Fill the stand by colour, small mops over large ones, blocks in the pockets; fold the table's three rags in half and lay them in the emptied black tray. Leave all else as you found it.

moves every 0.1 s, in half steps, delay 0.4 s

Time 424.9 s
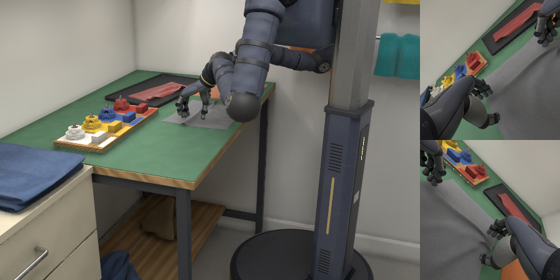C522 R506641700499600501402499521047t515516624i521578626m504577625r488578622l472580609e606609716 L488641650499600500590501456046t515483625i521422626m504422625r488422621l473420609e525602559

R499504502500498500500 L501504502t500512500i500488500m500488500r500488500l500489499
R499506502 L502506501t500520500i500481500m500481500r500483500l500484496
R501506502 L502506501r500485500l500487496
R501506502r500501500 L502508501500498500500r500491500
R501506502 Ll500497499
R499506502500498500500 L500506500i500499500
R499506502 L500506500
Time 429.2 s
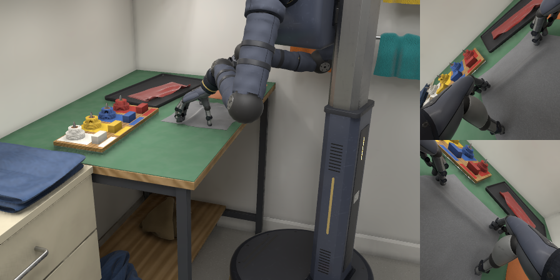C522 R505646701499600500402499520091t515493624i521596626m504602625r487596622l473596607e607609716 L489646650499600501590501457092t515506624i521400626m504400625r488400622l473403606e526603560

Rt500491500i500512500m500506500r500505500l499504498 Lm500499500
Rt500480498i500517498m500509500r500508500l499506497
Rt500479497i501514498
Rt501479496m500504500
Rt501484496 Lm500499501
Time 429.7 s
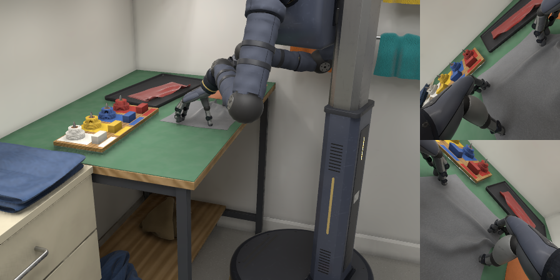C522 R506646701499600500402499520064t515512627i520588627m504594626r487596622l472597606e607609716 L489646650499600500590501457096t515508624i521398625m504396625r488398622l472400605e526603560

Rt501489497
hold
Rt500507502i499496501m500498500r500494500l501498501
Rt500519505i499491502m500495500l501496502 Lm499500500
Rt500506502i500501500m499500500r500502500l500501500
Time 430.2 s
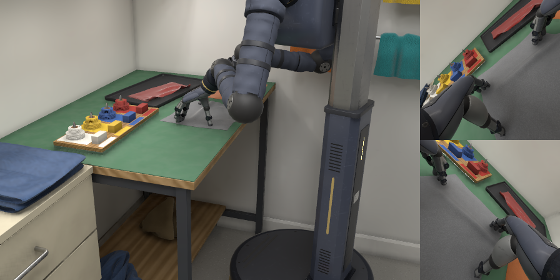C522 R505646701499600501402499520096t515486622i521602625m504602625r487602622l472601604e607609716 L489646650499600501590501457096t515509624i521398625m504397625r488398622l472400604e526603560

R501502502498500494500t500510502i500499500m500498500r500498500l500497501
R497502503497500490500t500515503i500496501m500498501
R493502504t500512502i500495501 Lm500501500
R490504503499500496500t500504500i500498500m500499500l500499501
R491506505t500497499i500501499 Lt500499500
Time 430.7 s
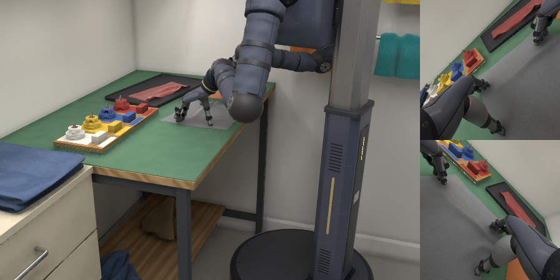C522 R506646701499600500402499520093t515492624i521599626m504600625r487600622l472600605e607609716 L489646650499600501590501457096t515509624i521398625m504397625r488398622l472400604e526603560

R489506505t500495499r500498500
R487504506t500489498i500508498m500507500r500507500l500505498
R487504506i500509498m500509500r500507500 Lm500502500
R492500502500500500500i500508498m500509500 L498498501
R500494500501500502500t500504500i500495501m500497501r500496500l500495502 L498494501499500498500
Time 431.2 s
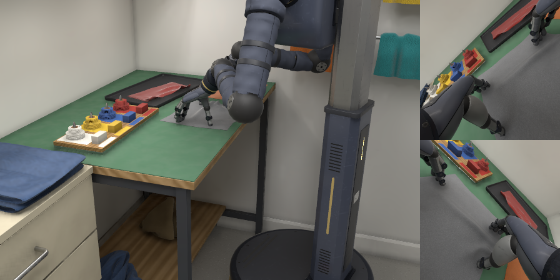C522 R504646701502600499402502519078t515502626i521595626m504596625r487596622l472596607e604609717 L489646650499600501590501457096t515509624i521398625m504397625r488398622l472400604e526603560

R506492498t500513500i500485501m500488500r500489500l500489504 L498492501499500498500
R510492499m500488500r500489500l500488503 L500490500499500498500t500494501i500502500m500505500r500504500l500504502
R510494497501500502500t500510500i500490500m500489500r500489500l500495501 L500490500t500486500i500510500m500513500r500512500l501510504
R510496497t500501500i500501500m500497500r500494500l499502499 L498490501499500498500t500487500i500511500m500513500r500512500l501510504
R511498495t500512500i500494500m500496500r500494500l499502498 Lt500490499i500510499m500512500r500512500l500509502
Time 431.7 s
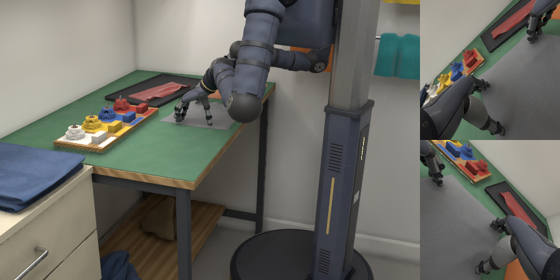C522 R502645702501600500402502519088t515496625i521600625m504599626r487599622l473595607e602609717 L489645651500600500590500457095t515508624i521398625m504399625r488398622l472400604e526603560

R512498497t500503500i500498500m500497500r500498500l499504498 Lt500495500i500510500m500505500r500510500l500508501
Rt500503500i500497500m500495500r500496500l499501499 Lt500494500i500504500m500505500r500505500
R502500499t500500499i500496500m500495500l500499500 Lt500495500i500505500m500504500r500504500
Rt501514498i500493499m500497499l500497500 Lt500496500i500502500m500501500
Rt500501500i500498500m500498500 Lt501484499i500509500m500504500
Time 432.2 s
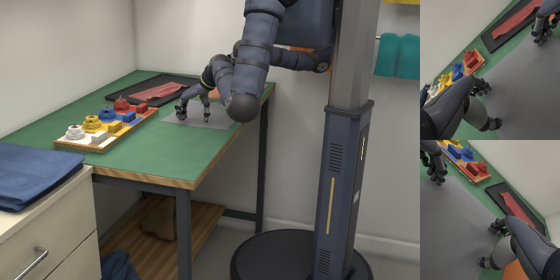C522 R505644701501600500402501519059t515512625i521586626m504587625r487585622l473584610e605609717 L488643651501600500590499457065t515493624i521412625m504414625r488413622l473413609e525603560

Ri500499500 Lt500497500i500502500m500501500
R500504500 L500502500t500503500
R500506500 L500506500
R500506500 L500508500
R500506500 L500508500
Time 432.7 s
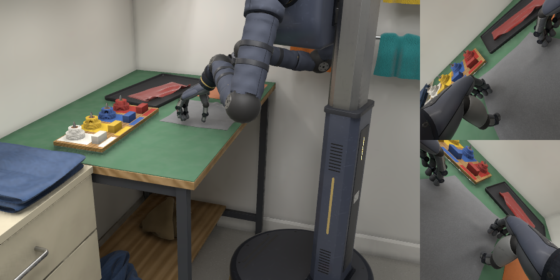C522 R505644701501600500402501519048t516517624i521581625m504581625r488582622l472583609e606609717 L488643651501600500590499457046t516481624i521421626m504419625r488418622l473416609e525603560

R502508499 L500506500
R502508499 L500506500
R500506500 L500506500
R500508500 L500506500
R502508501499500498500 L500506500
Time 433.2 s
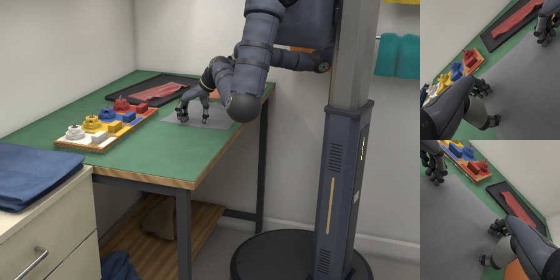C522 R505645701501600500402501519052t515513624i521581625m504581625r488582622l472583609e606609717 L488645651501600500590499457053t515487624i521419625m504419625r488419622l473416609e525603560

Ri500501500m499501500
hold
Rr500497500l500497500 Lt500499500r500503500l500503500
Rt500508499i500496500m500498500r500494500l500494500 Lt500494500i500503500m500501500r500506500l500506500
Rt501516498i500492499m500496500l500495500 Lt500498500i500502500m500502500r500501500l500501500
